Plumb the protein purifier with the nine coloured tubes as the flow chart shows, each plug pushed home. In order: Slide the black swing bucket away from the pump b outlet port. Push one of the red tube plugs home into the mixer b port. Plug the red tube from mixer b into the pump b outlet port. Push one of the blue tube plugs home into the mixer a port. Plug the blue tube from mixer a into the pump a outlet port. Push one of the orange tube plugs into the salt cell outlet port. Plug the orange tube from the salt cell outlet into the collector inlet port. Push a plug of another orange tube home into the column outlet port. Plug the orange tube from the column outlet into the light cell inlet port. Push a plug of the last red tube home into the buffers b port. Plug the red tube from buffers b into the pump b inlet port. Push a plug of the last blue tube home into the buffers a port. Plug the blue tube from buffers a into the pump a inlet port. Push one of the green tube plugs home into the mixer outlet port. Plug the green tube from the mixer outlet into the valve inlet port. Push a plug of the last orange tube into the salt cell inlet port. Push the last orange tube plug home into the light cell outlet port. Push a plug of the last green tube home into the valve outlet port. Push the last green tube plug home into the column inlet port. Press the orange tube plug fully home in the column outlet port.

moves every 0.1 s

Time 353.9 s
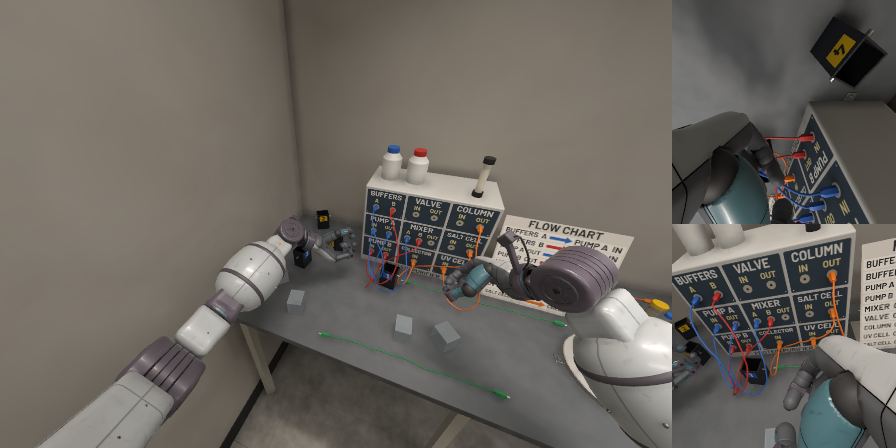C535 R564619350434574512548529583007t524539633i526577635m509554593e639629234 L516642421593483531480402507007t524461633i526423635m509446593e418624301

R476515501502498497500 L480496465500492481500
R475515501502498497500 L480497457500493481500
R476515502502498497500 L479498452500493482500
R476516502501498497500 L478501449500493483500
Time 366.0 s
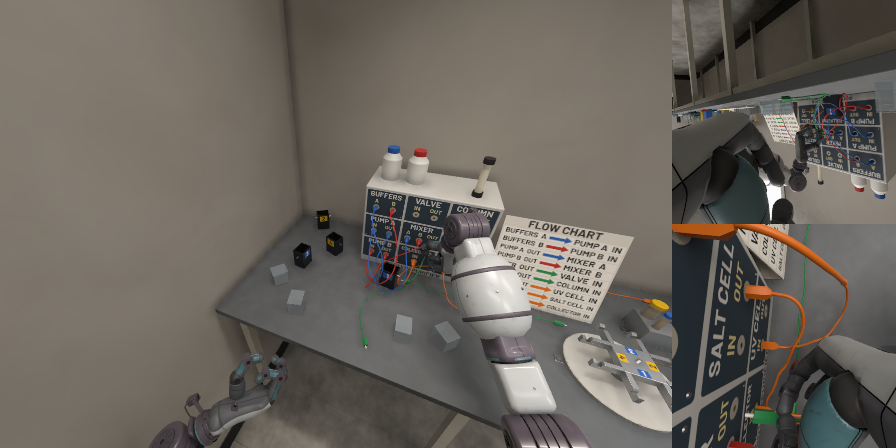C535 R577647410455555570548581467000t525549634i531565636m509556578e592644280 L460652325538429559414449494007t524461633i526423635m509446593e408653178

hold
hold
hold
hold
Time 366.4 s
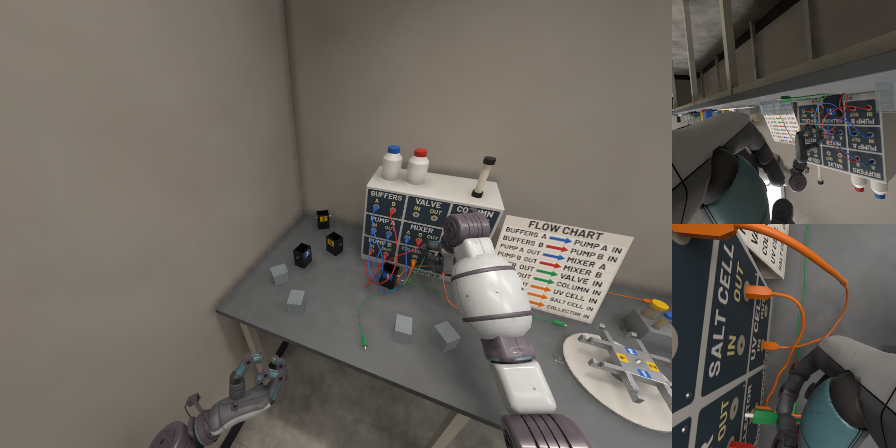C535 R577647410455555570548581467000t525549634i531565636m509556578e592644280 L460652325538429559414449494007t524461633i526423635m509446593e408653178

hold
hold
hold
hold
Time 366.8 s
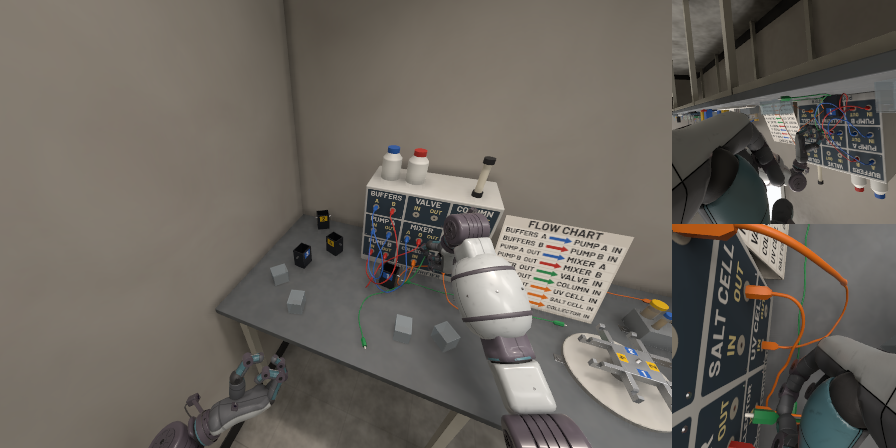C535 R577647410455555570548581467000t525549634i531565636m509556578e592644280 L460652325538429559414449494007t524461633i526423635m509446593e408653178

hold
hold
hold
hold
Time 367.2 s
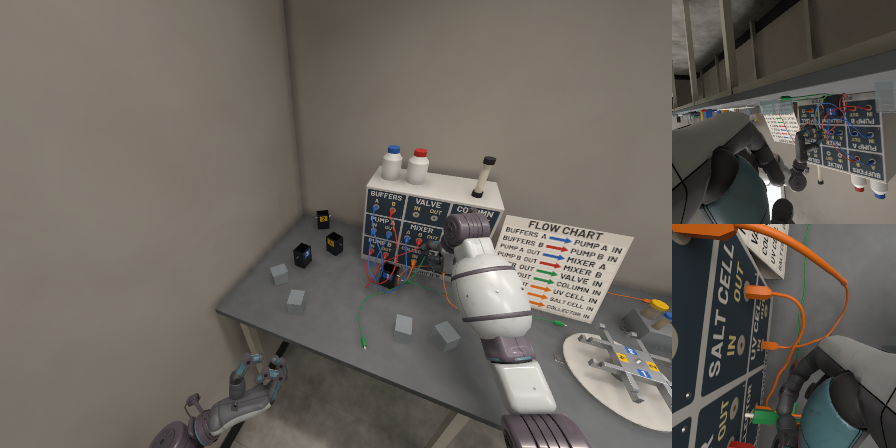C535 R577647410455555570548581467000t525549634i531565636m509556578e592644280 L460652325538429559414449494007t524461633i526423635m509446593e408653178

hold
hold
hold
hold
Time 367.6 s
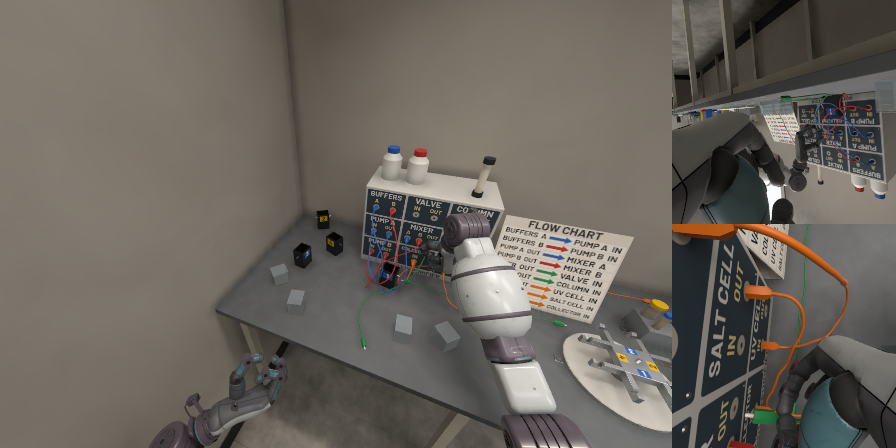C535 R577647410455555570548581467000t525549634i531565636m509556578e592644280 L460652325538429559414449494007t524461633i526423635m509446593e408653178

hold
hold
R504501503
R507501505
R506501505
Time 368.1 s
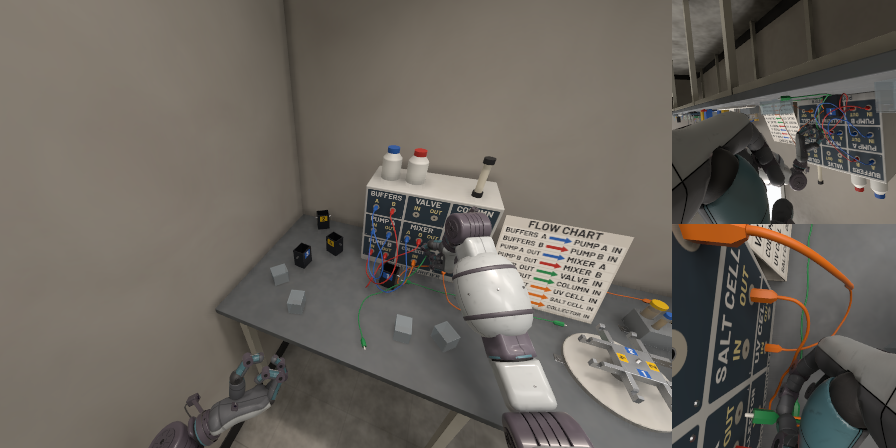C535 R579647412455555570548581467000t525549634i531565636m509556578e592644280 L460652325538429559414449494007t524461633i526423635m509446593e408653178

R503500504
R502499504
R502499504
R501500502
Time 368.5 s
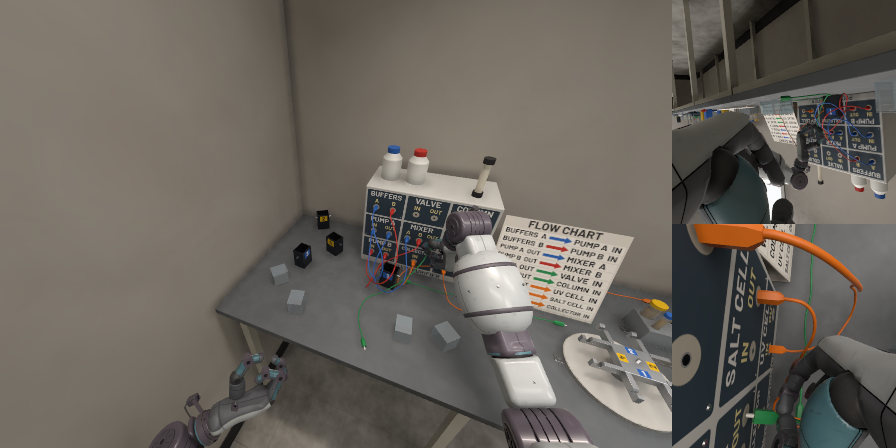C535 R579647413455555570548581467000t525549634i531565636m509556578e593643282 L460652325538429559414449494007t524461633i526423635m509446593e409653178

R501499501t501515491i499486490
R501496500t502517490i500483489
R501494498t502520488i501481487
R502493498t504522486i503479485
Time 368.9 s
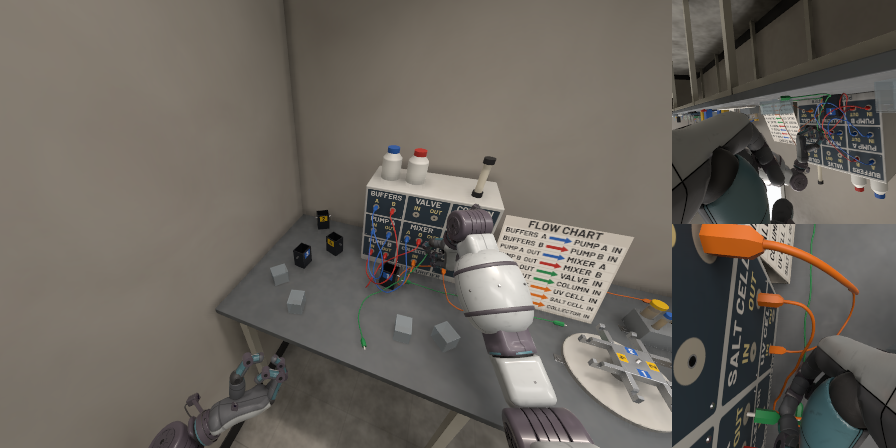C535 R579646413455555570548581467000t523549634i528566636m509556578e593643282 L460652325538429559414449494007t524461633i526423635m509446593e408653178

R502494499
R502494500t504517489i504483488m500500499
R502494500t503514492i503485491
R502495500t504517490i504483489
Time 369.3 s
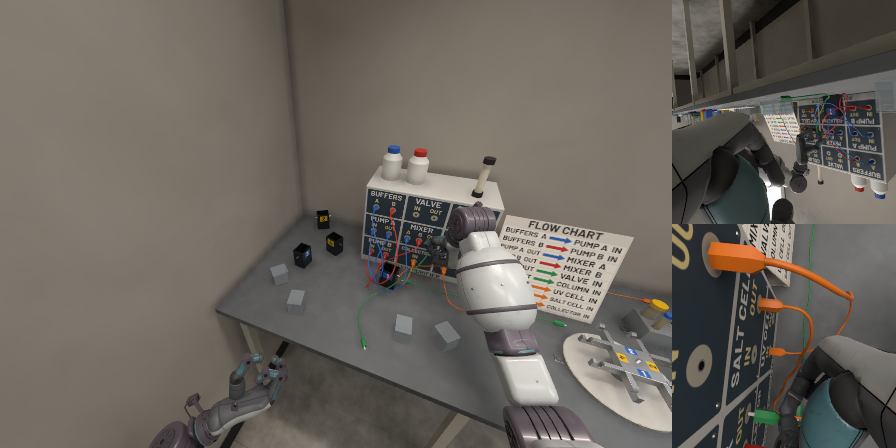C535 R580643412455555570548581467000t523549634i528566636m509556577e593642282 L460652325538429559414449494007t524461633i526423635m509446593e408653178

R501498501t504519488i504481487m500500501
Rt505522486i505479485
Rt505524484i505477483
Rt505525483i505476482
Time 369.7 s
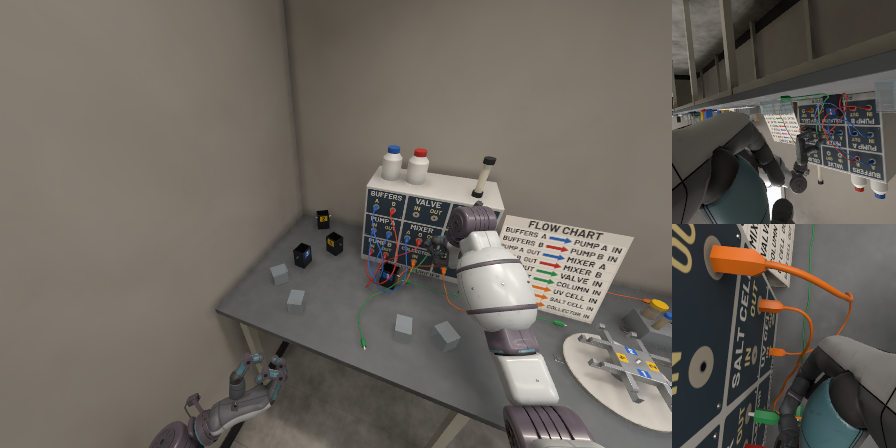C535 R580643412455555570548581467000t523550634i528566636m509556578e593642283 L460652325538429559414449494007t524461633i526423635m509446593e408653178

hold
R500500500
R499501499i505476482
R499501497t505523485i505477483
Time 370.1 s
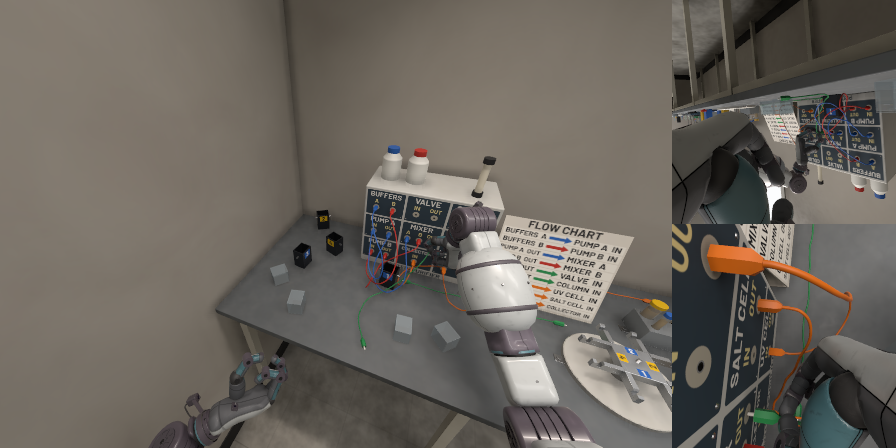C535 R580643412455555570548581467000t523550634i528566636m509556578e593642282 L460652325538429559414449494007t524461633i526423635m509446593e408653178

R498500496t504520488i504481487m500500499
R499500497t503516490i503484489m500501497
Rt503512493i503488492m500500498
hold
